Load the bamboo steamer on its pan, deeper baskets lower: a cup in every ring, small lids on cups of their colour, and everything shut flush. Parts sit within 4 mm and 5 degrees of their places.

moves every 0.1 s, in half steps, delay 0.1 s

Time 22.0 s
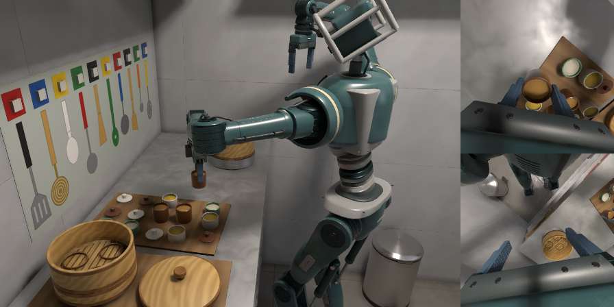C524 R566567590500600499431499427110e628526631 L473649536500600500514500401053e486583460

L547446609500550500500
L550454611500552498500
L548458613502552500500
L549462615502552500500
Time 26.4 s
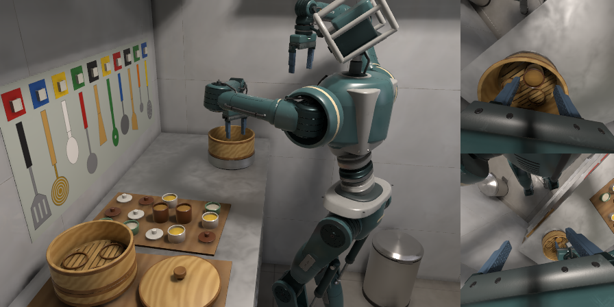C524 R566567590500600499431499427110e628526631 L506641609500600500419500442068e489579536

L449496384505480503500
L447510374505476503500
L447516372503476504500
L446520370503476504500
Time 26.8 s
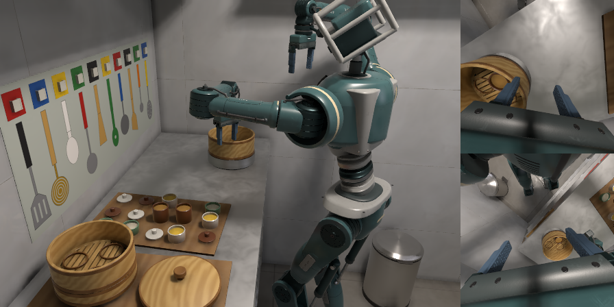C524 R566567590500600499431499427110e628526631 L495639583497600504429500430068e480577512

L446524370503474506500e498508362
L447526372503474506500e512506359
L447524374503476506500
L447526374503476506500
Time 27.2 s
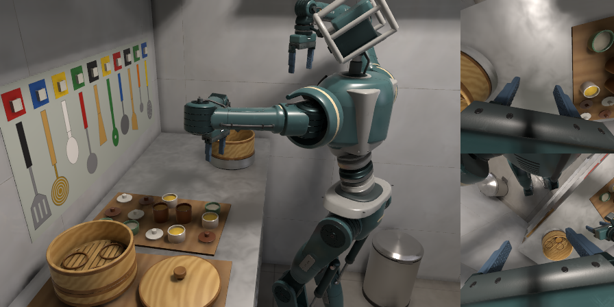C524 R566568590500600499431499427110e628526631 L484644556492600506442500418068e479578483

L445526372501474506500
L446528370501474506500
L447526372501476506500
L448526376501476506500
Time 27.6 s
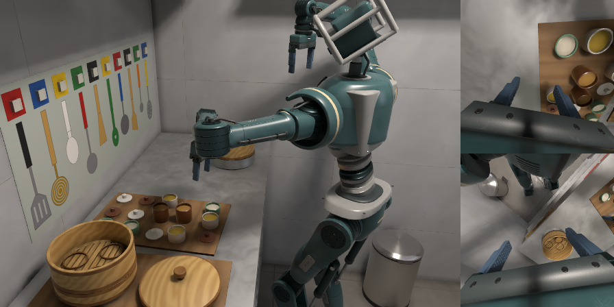C524 R566567590500600499431499427110e628527631 L472649530487599506458500409068e488583456

L448526378501478506500
L455522395501484504500
L467516423500492502500
L481508457
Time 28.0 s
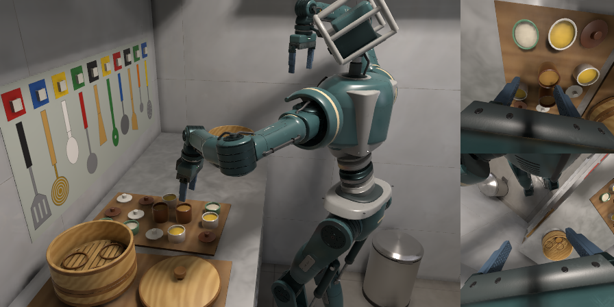C524 R566567590500600499431499427110e628527631 L463654508484599505470500405068e503586438

L493504483
hold
hold
hold
hold
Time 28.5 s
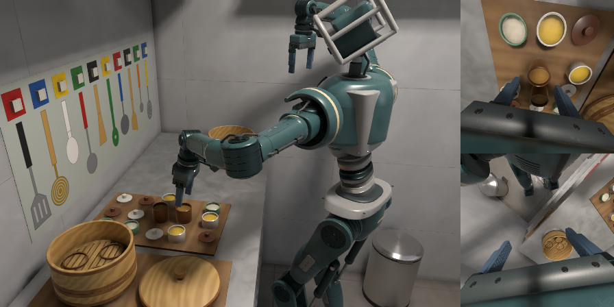C524 R566567590500600499431499427110e628527631 L461655502483598505471500404068e506586435

L500522498
L499544496
L499554496
L502548498500500500478
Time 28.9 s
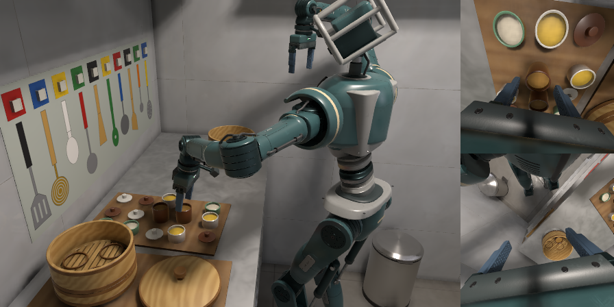C524 R566567590500600499431499427110e628527631 L461661502483598505471500404068e505586436

L502530500
L500512502
hold
hold
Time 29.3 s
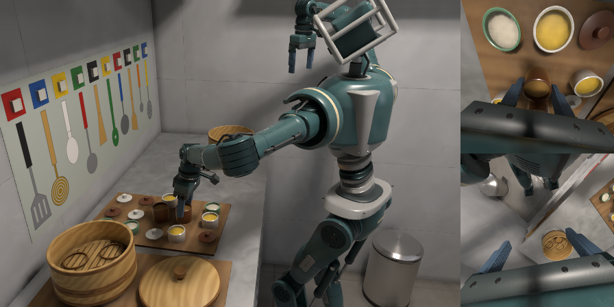C524 R566567590500600499431499427110e628527631 L461666502483598505471500404053e504586437

hold
L500500500500500500493
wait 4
L501480506
L503456516
L509436545
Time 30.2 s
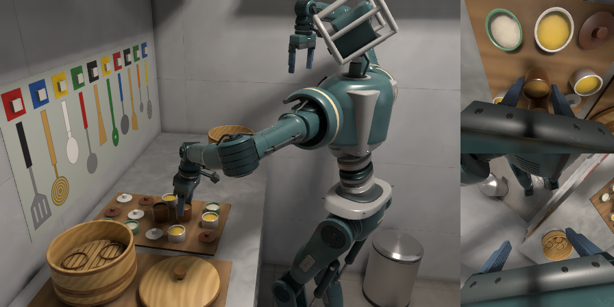C524 R566567590500600499431499427110e628527631 L461664502484599505471500404053e504586437

L515430579500502500500
L522434606500504500500e440488560
L525440617500504500500e432482578
Re500496502 L526446623500504500500e430476593
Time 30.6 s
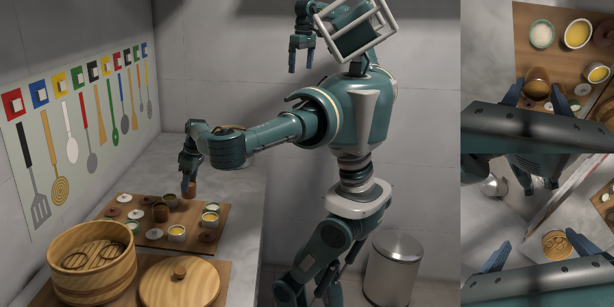C524 R566567590500600499431499427110e628526631 L465650519484599505469500405053e497585443

L526452625500504500500e436476602
L527456627500504500500e443474615
L529460629500504500500e452474621
L529464629502504500500e464476621
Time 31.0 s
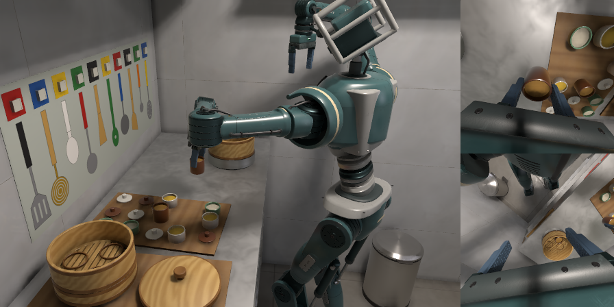C524 R566567590500600499431499427110e628526631 L470640546484599505467499406053e484580465

L527468629502506502500e476480627
L527470631e486480629
L530472633500504500500e497484633
L530478633502506500500e509486631
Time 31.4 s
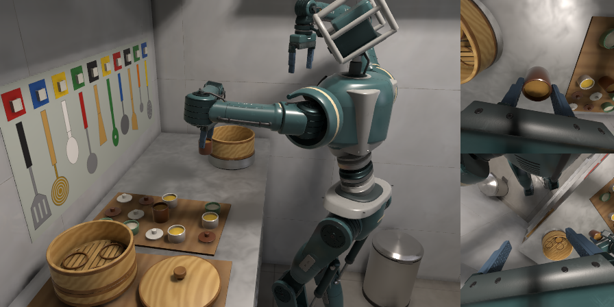C524 R566567590500600499431499427110e628526631 L476634573484599506464499407053e478575492

L530482633502506500500
L528486633
L528492633500504502500
L527498629500506502500
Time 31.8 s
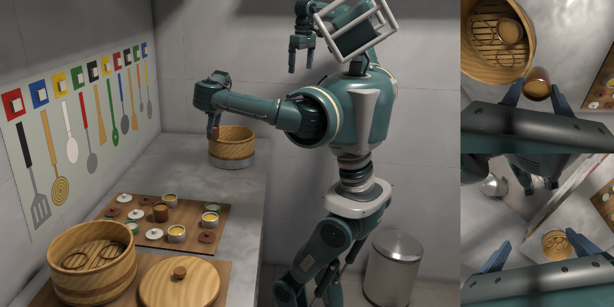C524 R566567590500600499431499427110e628526631 L483630601485599506461500408053e482573519

L525502619
L520506592
L512506563
L502502530
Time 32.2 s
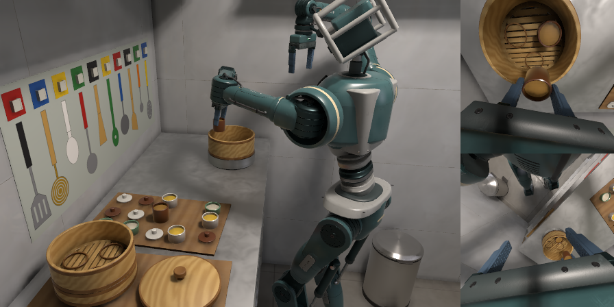C524 R566567590500600499431499427110e628526631 L488631623484599506459499409053e494575543

L498500511
L498500500
hold
hold
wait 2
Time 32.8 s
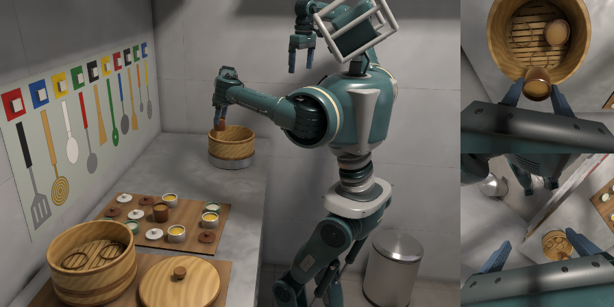C524 R566567590500600499431499427110e628526631 L488631626484598507459500409053e497576547

hold
L500500498
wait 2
L500498500
hold
L500512500
L504538497
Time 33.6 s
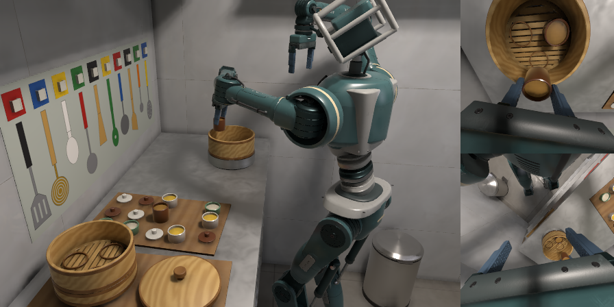C524 R566567590500600499431499427110e628526631 L488631625484598507459500409053e497576546

L503568495
L501586496
L502584498
L502564500
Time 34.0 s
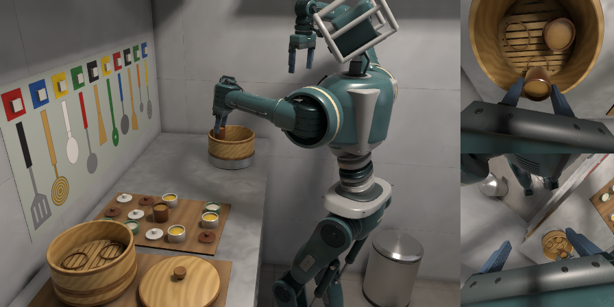C524 R566567590500600499431499427110e628526631 L488643625484598507459500409053e497582546

L500542500
L500528500
L500520500
hold
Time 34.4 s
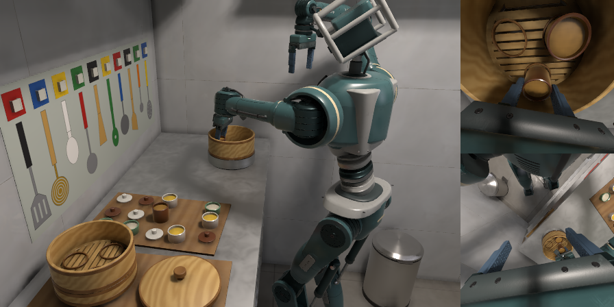C524 R566567590500600499431499427110e628526631 L488654625484598507459500409053e497588547

L500502500
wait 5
L500502500500502500510
L500502500500502500509
L500502500500500500500
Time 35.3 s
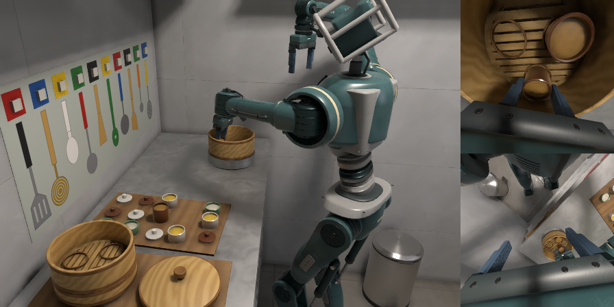C524 R566567590500600499431499427110e628526631 L488655625484598507459500409055e497588547

hold
L500486500
L500460500
L500436500500500500506
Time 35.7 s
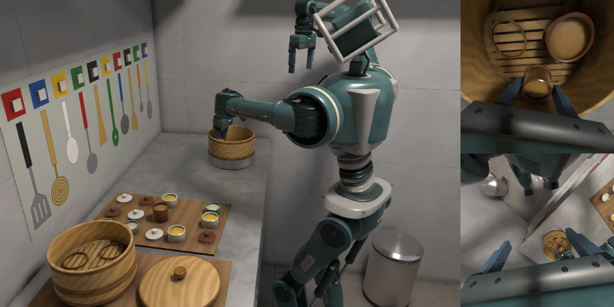C524 R566567590500600499431499427110e628526631 L488655625484598507459500409062e497588547

L500428498
L497434482500500498500
L491450453499500496500
L484466416497500494500
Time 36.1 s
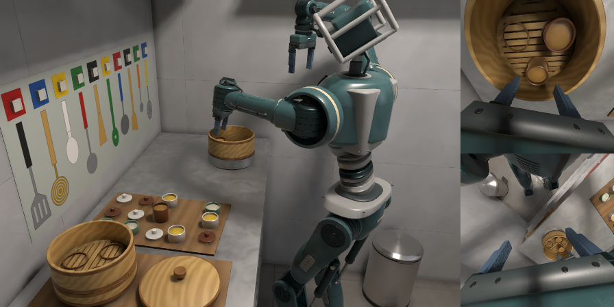C524 R566567590500600499431499427110e628526631 L488641624484599507459500409068e495581545

L480476384496500491500
L478484364493500487500
L476488356493500485500
L476494356493500487500e464492368
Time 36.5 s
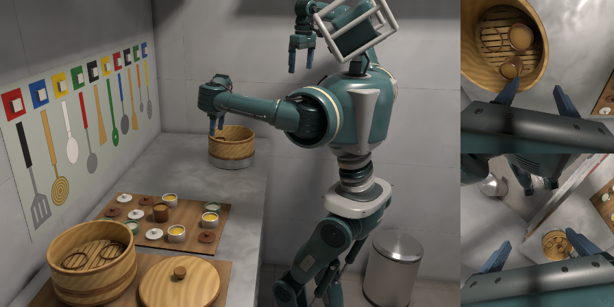C524 R566567590500600499431499427110e628526631 L484635602490599505459500409068e483577524

L477496360493500487500
L481498379494500489500
L485500411495500493500
L490502447
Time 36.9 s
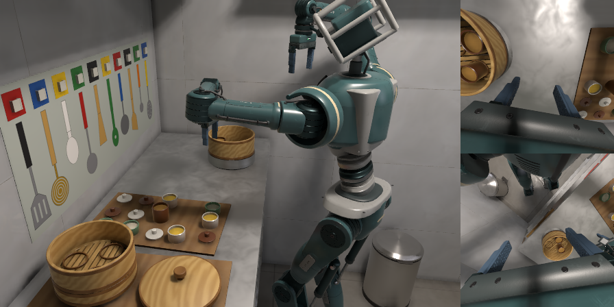C524 R566567590500600499431499427110e628526631 L480634574498600502459501409068e478576498

L496502478
hold
hold
hold
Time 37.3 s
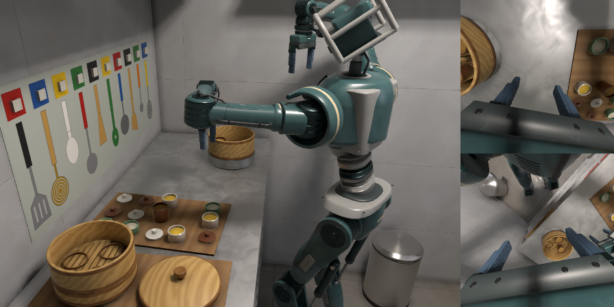C524 R566567590500600499431499427110e628526631 L478634567500600500458500409068e478577491

hold
L500500500 B499500495
B499501481
B499501463
B498501449
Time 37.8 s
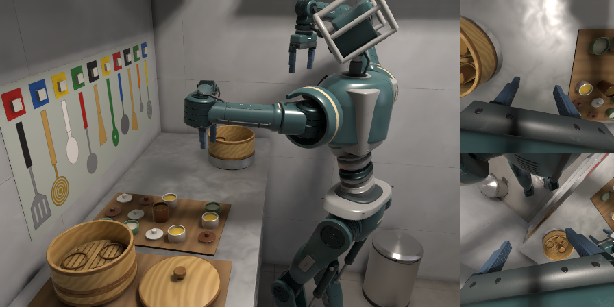C524 R568567590500600499430499429110e630526630 L479634569500600500457500410068e477577494

B498501447
B498501456
B499501473
hold
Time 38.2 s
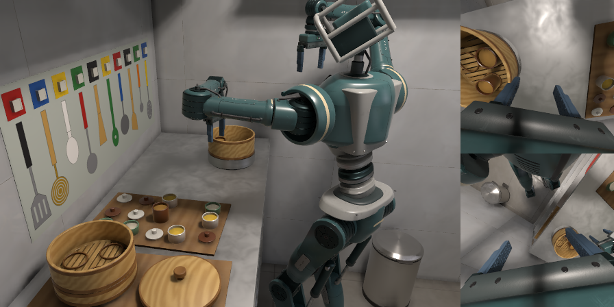C524 R577567594499600499420499439110e644526625 L487634585500600500444500417068e474577511

hold
hold
hold
hold
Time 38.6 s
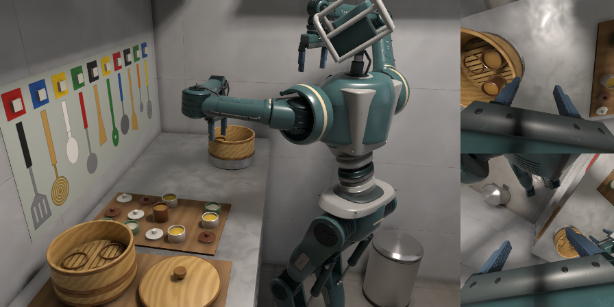C524 R578567594500600499419499441110e646526624 L487634587500600500443500418068e474577513

L490506480500490500500
L476512456500478500500
L458520424500464500500
L447524402500452500500
